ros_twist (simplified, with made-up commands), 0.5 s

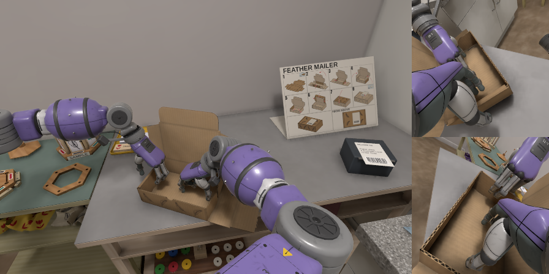R 546 -58 17, 0 -1 -100, 3 100 -1, 51, tips 15 3 124, 14 94 125, 6 44 74, -10 40 66. L 534 96 62, 0 24 -97, -1 97 24, 47, tips 15 -15 125, 24 -77 125, 6 -78 126, -10 -40 67. Base. Camera 146 -297 558, 75 34 -57, 37 -93 -7

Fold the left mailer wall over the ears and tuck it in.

right_twist: {linear: {x: -0.001, y: 0.000, z: -0.003}, angular: {x: -0.01, y: 0.00, z: 0.00}}
right_gripper: {position: 0.050}
right_thumb: {thumb_x: 0.000, thumb_y: -0.002, thumb_z: 0.000}
right_index: {index_x: 0.002, index_y: -0.004, index_z: -0.001}
right_middle: {middle_x: 0.000, middle_y: 0.000, middle_z: 0.000}
right_ring: {ring_x: 0.000, ring_y: 0.000, ring_z: 0.000}
left_twist: {linear: {x: 0.005, y: 0.033, z: 0.060}, angular: {x: -0.18, y: 0.00, z: -0.01}}
left_gripper: {position: 0.047}
left_thumb: {thumb_x: 0.000, thumb_y: 0.000, thumb_z: 0.000}
left_index: {index_x: 0.000, index_y: 0.000, index_z: 0.000}
left_middle: {middle_x: 0.000, middle_y: 0.000, middle_z: 0.000}
left_ring: {ring_x: 0.000, ring_y: 0.000, ring_z: 0.000}
cmd_vel: {linear: {x: 0.000, y: 0.000}, angular: {z: 0.000}}
